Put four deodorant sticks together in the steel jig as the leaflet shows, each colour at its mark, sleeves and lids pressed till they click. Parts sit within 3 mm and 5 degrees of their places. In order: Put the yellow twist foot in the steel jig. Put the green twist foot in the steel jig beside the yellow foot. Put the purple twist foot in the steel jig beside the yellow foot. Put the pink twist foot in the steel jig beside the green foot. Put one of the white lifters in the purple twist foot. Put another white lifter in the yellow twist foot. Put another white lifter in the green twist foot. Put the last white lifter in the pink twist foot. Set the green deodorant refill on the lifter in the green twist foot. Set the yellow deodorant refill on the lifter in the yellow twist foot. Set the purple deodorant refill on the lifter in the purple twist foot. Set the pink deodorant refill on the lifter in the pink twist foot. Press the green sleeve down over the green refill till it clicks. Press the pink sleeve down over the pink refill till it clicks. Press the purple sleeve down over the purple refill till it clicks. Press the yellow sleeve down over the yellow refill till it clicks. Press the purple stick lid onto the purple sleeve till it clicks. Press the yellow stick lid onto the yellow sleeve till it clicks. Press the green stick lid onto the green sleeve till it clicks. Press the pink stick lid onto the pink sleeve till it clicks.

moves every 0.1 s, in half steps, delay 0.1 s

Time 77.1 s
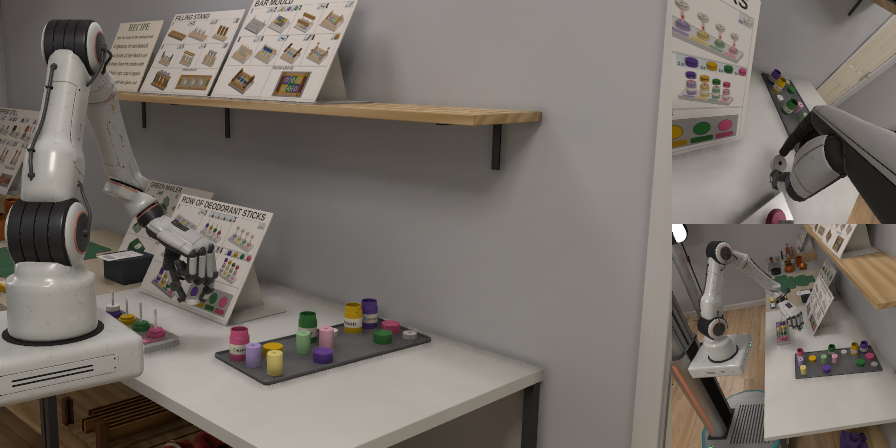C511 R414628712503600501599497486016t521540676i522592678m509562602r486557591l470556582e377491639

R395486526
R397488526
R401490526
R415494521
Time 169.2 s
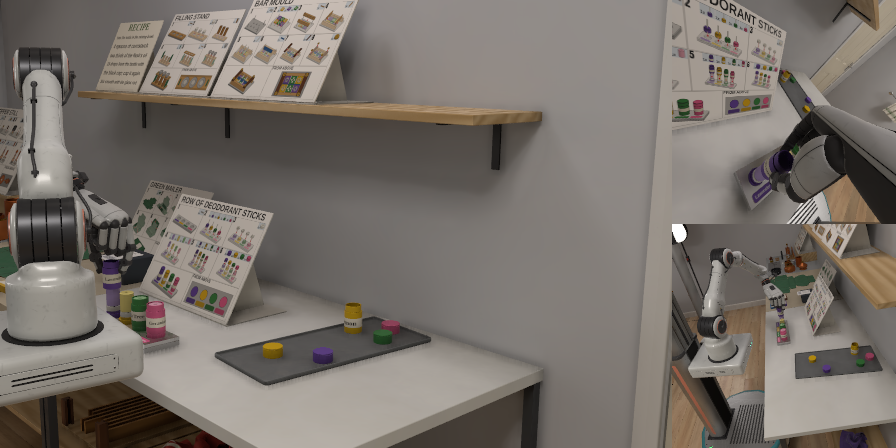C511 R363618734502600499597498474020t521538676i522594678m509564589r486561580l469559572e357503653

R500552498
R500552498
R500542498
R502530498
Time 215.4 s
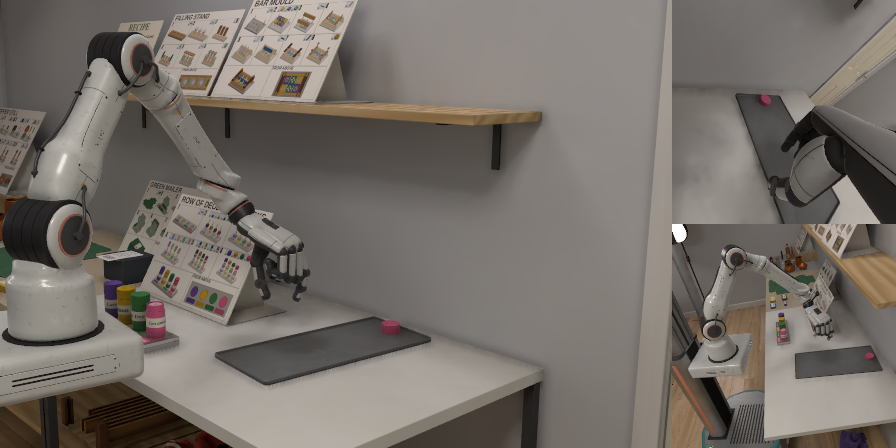C511 R471626711503600500597498477031t521530676i521603678m509561605r486557593l470555585e400497642

R605516518502502496500
R603514518
R603514520502502498500
R603514522
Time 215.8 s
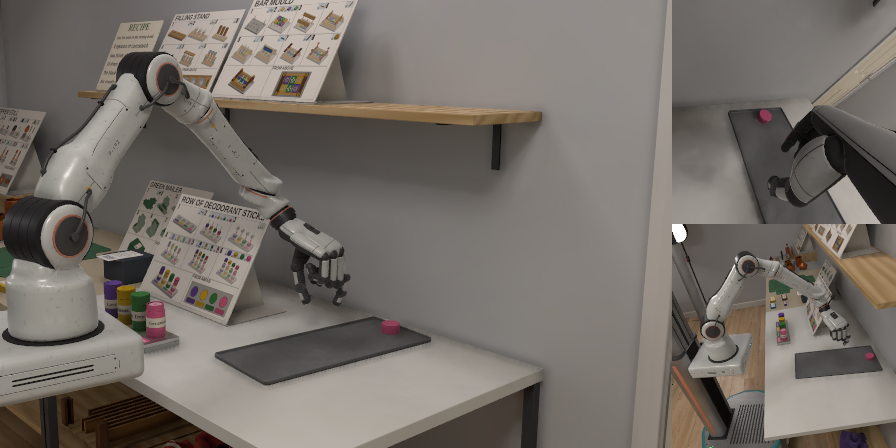C511 R494630715503600500597497476031t521530676i521603678m509561605r486557593l470555585e412506648

R606516524
R601516522502502496500
R597516521
R585518519
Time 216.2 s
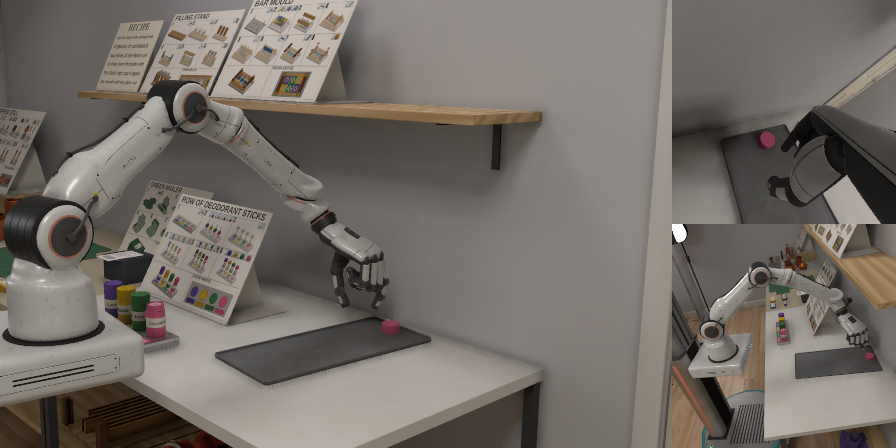C511 R517633719502600500597498475031t521530676i521603678m509561605r486557593l470555585e424520653

R567518516
R543518510
R518516503
R506510502
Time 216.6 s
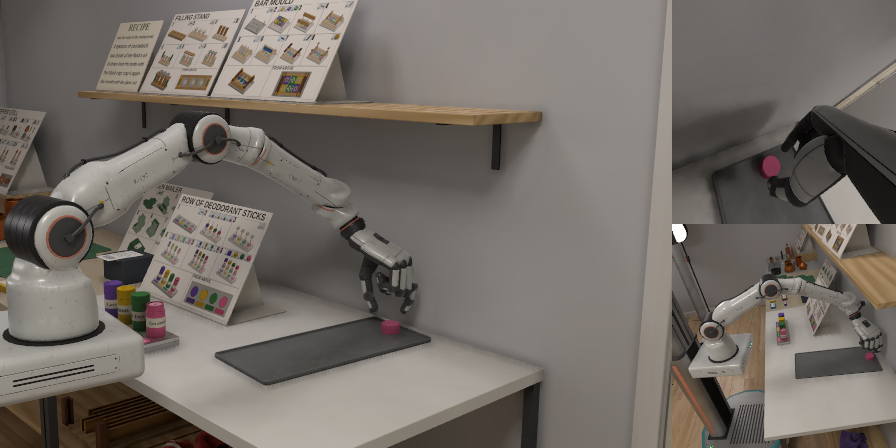C511 R532637723503600500597497475031t521530676i521603678m509561605r486557593l470555585e432534656

hold
hold
R498498498
R498502498500500500500
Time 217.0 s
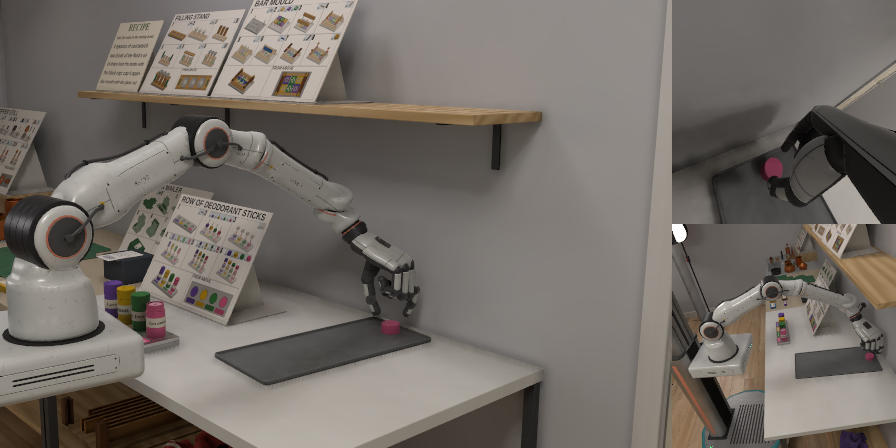C511 R533638723504600501597497475031t521530676i521603678m509561605r486557593l470555585e432535656

R498518498
R496534496
R498534496
R498524496
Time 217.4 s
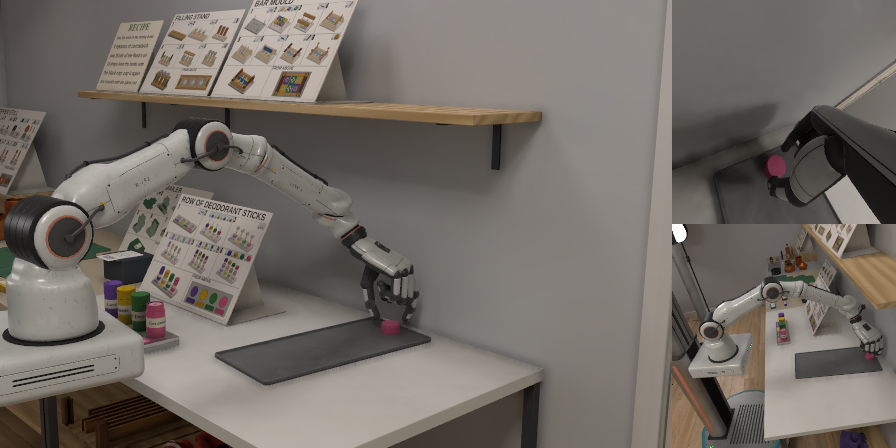C511 R533642723504600500597497475031t521530676i521603678m509561605r486557593l470555585e433537657

R500510498
hold
hold
hold
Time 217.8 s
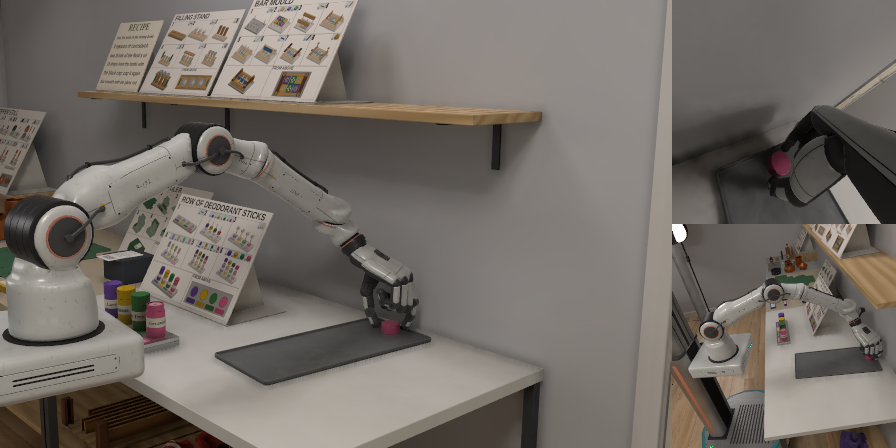C511 R533646723504600501597497475031t521530676i521603678m509561605r486557593l470555585e433539658

hold
Rt500502500i500498500
Rt500504500i500495500
hold
Rt500503501i500495500
Rt500503501i500495500
Rt500503500i500495500
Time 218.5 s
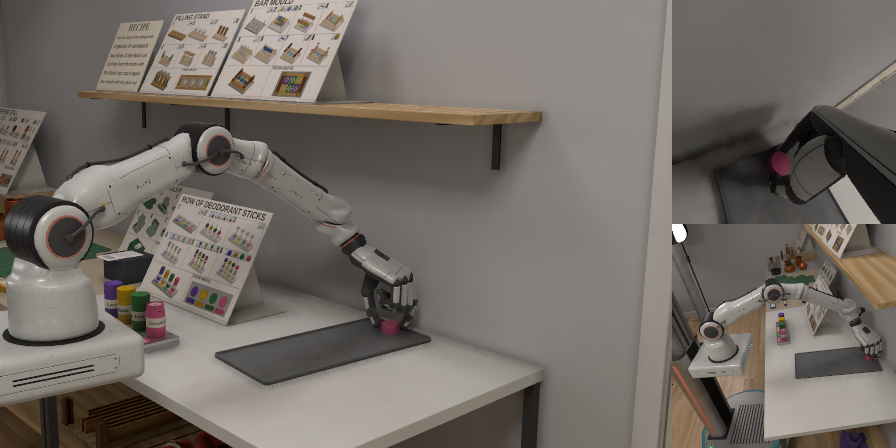C511 R533646723504600501597497475024t521534677i522598678m509561605r486557593l470555585e433539658

Rt500505500i500495500
Rt501507498i501494498m499500499r500500499l500500499
Rt501514497i502487497m500500496r500500496l501500496
Rt502520495i503481495m500499495
R496496496i502481495m500500495r500500496l501501496
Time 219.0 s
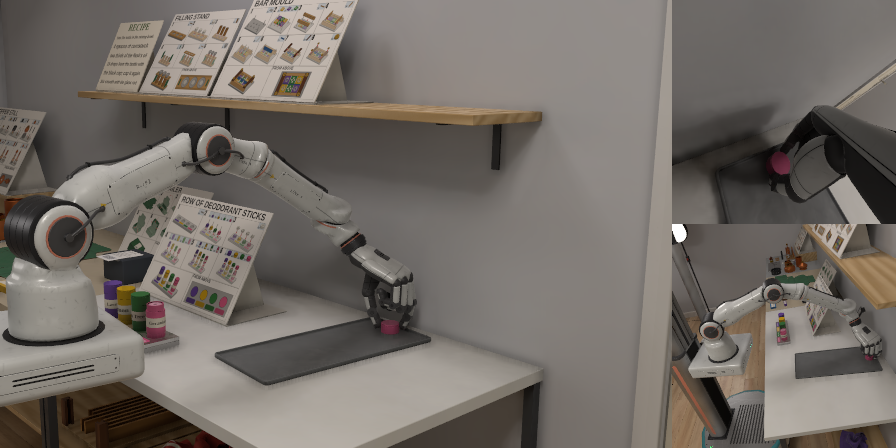C511 R533646723504600501597497475022t521536677i522596678m509562604r486557592l470555583e433539658

R479486491t502520495i502481495m500500495r500500496l501501496
R459474484m500500495r500501496
R435468478m500500496r500501496l501501497
R416472469m500500496r500501496l500501497
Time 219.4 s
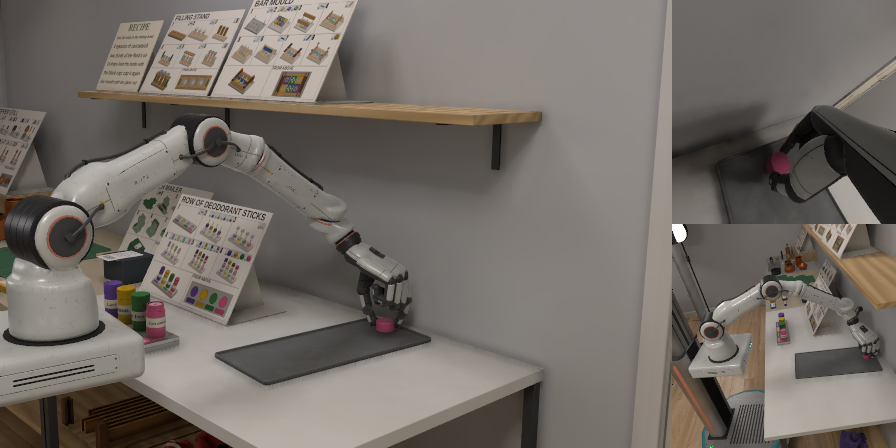C511 R526643721504600501597496475020t521537676i522595678m509561596r486558586l470557578e429528655

R404476465m500500496r500501496l500501497
R402478465498498502500
R402480465m500501497r500501497l500501497
R402480465
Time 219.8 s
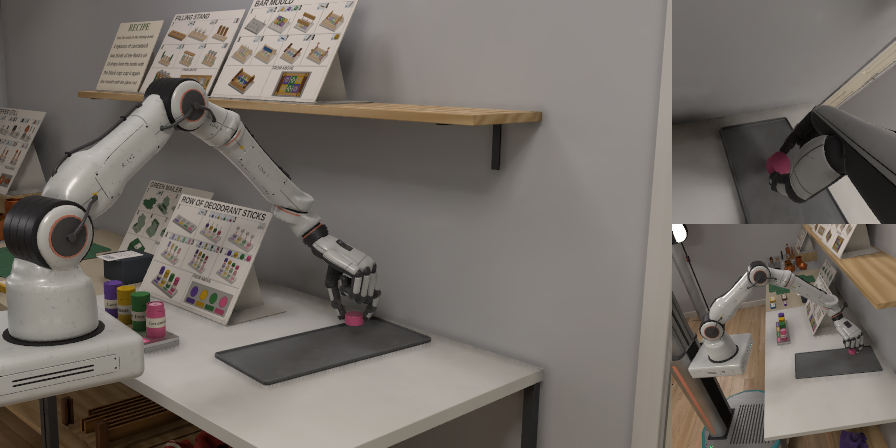C511 R508638715505600501597496475020t521537676i522595678m509561592r486558582l470558575e420515652

R402480467m500502498r499502498l500501498
R402480469
R398482470498498504500
R400480472
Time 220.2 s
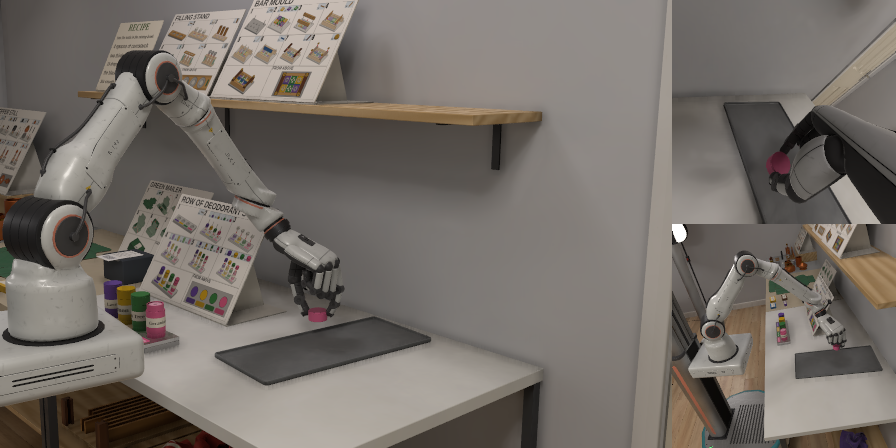C511 R487634708505600501597496476021t521537676i522595678m509563590r486560580l469559572e408503646

R400480476
R401480480498498502500
R399480482
R397480482
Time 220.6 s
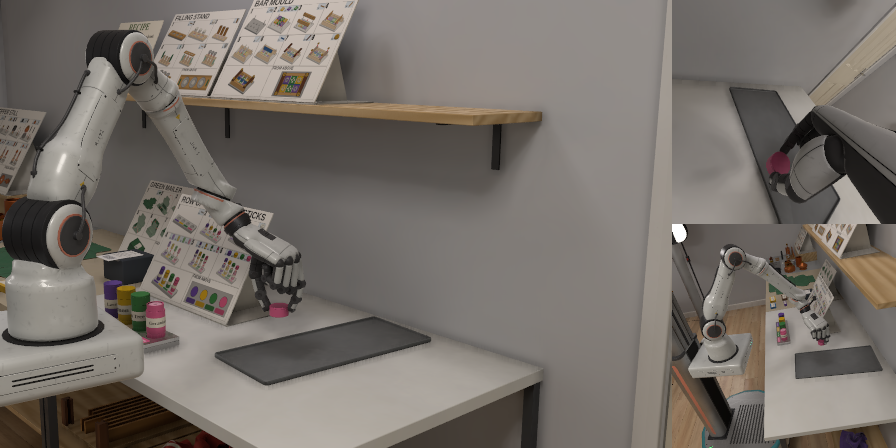C511 R465630704505600501597496477021t521537676i522595678m509563590r486560580l469559572e397494640

R397480484
R399482488498498504500
R395480492
R397480494
